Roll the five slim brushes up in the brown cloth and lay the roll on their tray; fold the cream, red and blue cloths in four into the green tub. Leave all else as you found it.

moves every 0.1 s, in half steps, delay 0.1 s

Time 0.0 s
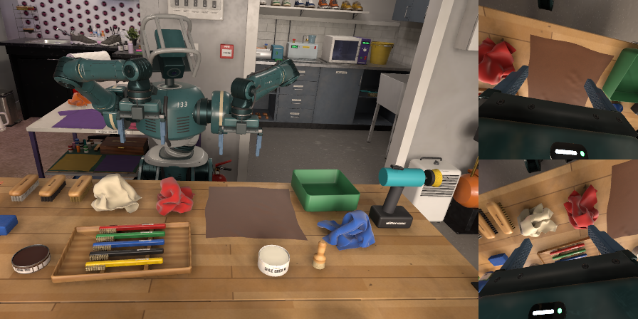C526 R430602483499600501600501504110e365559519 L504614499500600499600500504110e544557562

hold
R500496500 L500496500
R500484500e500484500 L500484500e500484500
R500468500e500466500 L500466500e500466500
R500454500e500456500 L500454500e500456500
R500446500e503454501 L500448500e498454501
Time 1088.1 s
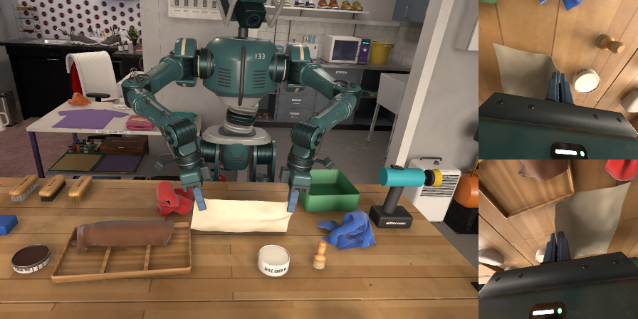C526 R481629438526596495496506600002e423568501 L540628440493600495503495400002e585563505

hold
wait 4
R500502509496500500500e481492506 L500502511496500500500
R497504519489500500500 L499504522488500499500
R496504530484500498500 L498506529484500498500
R496508535482500499500 L496506535480500500500
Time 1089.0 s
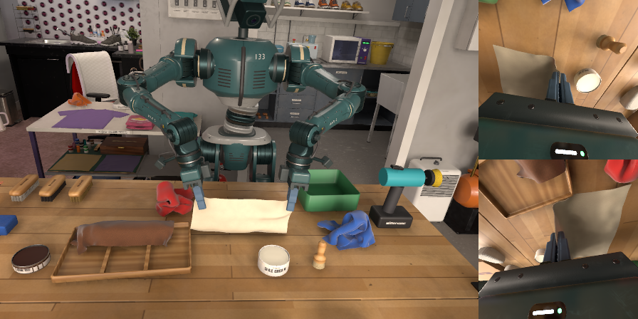C526 R481629440526596490496512599002e419567502 L540629443494599488503489401002e589563506

R496512537480500500500 L495510537480500500500
R496510537480500500500 L497512538480500500500
R496512535480500500500 L497512538480500500500e535496520
R493516534481500502500 L496514537482500499500
R493518534482502504500 L496518535482500499500
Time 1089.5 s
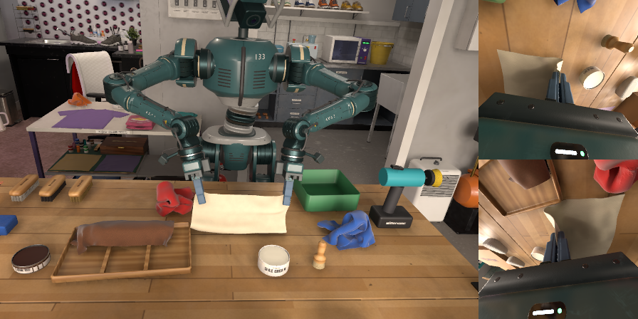C526 R480632450526592472497530595002e406568508 L539632453494595470503470405002e601563512

R495520533480502504500 L495520537482500499500
R497520532480502504500 L496522537482500499500
R497522532483502505500 L497522534483500501500
R495524528485502505500 L498522529485500500500
R497524528485502505500 L499524529485500500500
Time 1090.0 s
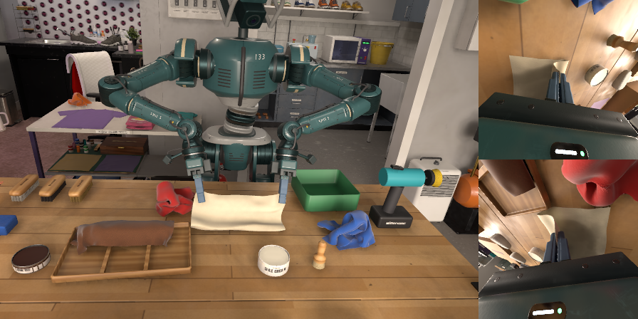C526 R478638459522587456497546589002e400571513 L538637462494589454503454411002e606567516

R499524527486502502500 L500524526484500498500
R500524524486502502500 L500524526487500499500
R499522522488502503500 L500524524489500500500
R499520522492502501500 L500520520491498500500
R500518520494500501500e498508505 L499518518
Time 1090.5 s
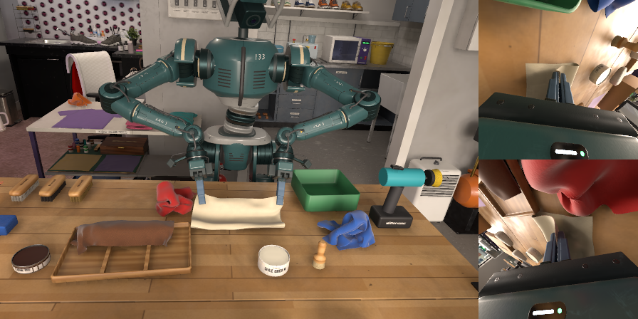C526 R478644466519581445497556583002e398577517 L537644469494582444503444417002e609573520

R498516516e500506504 L499516518497500499500
R499512512498500501500 L500512515497500499500
R500510511498500501500 L500510511497500499500
R501506506 L500506504
R499502503
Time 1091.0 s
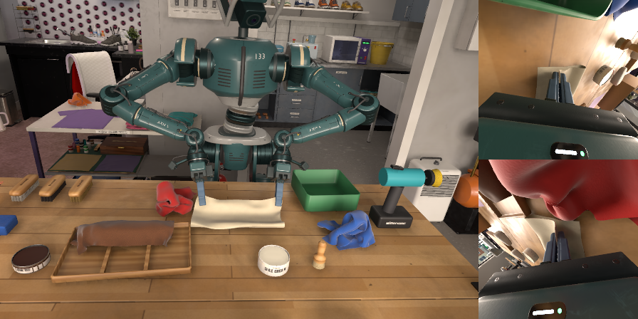C526 R478648470519580443497559581002e398580518 L537647473495581441503441419002e609576521

hold
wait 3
R500500500500500500510 L501500502500500500510
R499498503500500500512 L502498504500500500512
R500498504 L500498504
R501496506500500500504 L499498507
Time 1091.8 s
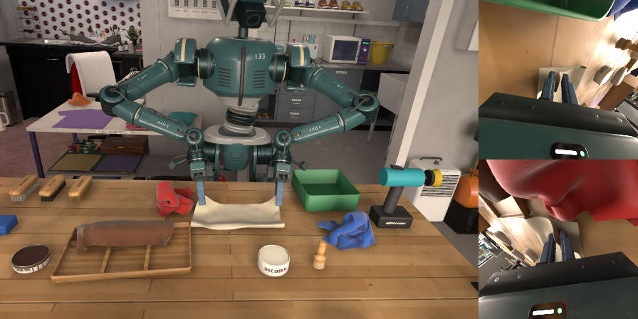C526 R478647471519580443497559581014e397580518 L537647474495581441503442419014e609577521

R499496513 L497498514
R501496522 L500498524500500500503
R501498532 L499496533
R501496537 L497496538e506500504
R500494535 L497494534
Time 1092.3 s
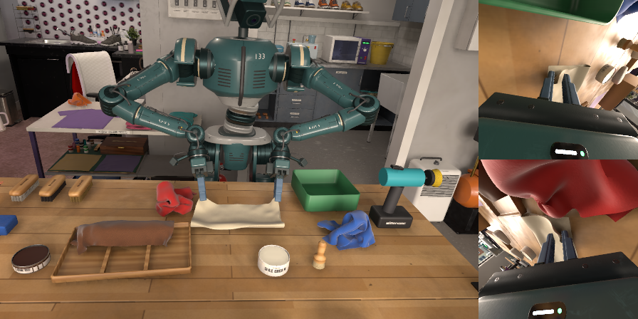C526 R478646477519580443497559581016e396581520 L537646480495581441503441419017e610577523

R500492530500500500505 L496492526500500500504
R500488524 L496486515503496501500
R496480517504502500508 L495480509504490500503
R494468511510502502500 L491472504509484500500
R492460512512500503503 L489466505512480503503
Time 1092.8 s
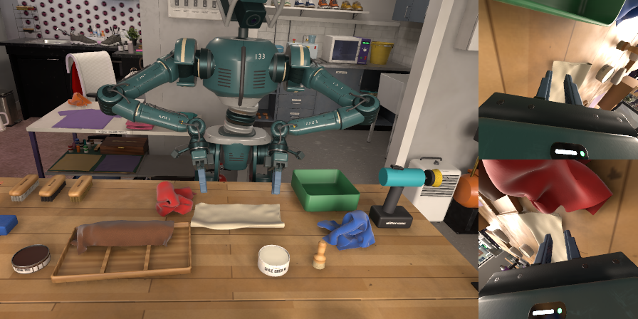C526 R477642483519581445497557582024e394580521 L536642485498582443507443418024e610577522

R490456511514500503500e490460493 L488462503514474503500
R487456510516502502503 L488462503516472502503
R485460506517502504500 L486468504516472502500
R486464504515502504500 L486474502514472503500
R486468502512502503500 L484482498512472503500
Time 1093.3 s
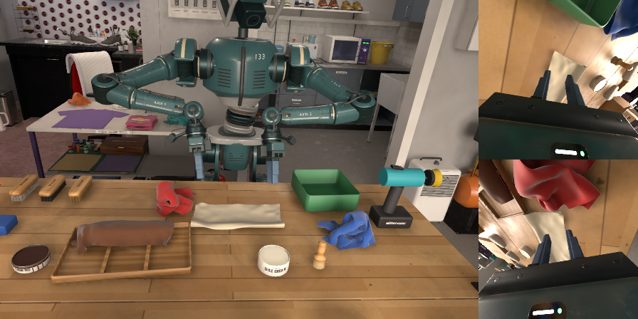C526 R474632486516588455497546589030e392571520 L533634486507589455527455415030e603575516

R482474499512502503503 L483488496511472504503e472498482
R481476497512502503500 L482492495511472504500e470498482
R479478498513502505500 L480490489511470504500
R477478497511502506500 L479492487511468506500
R475478498511502506503 L478494485511468506503
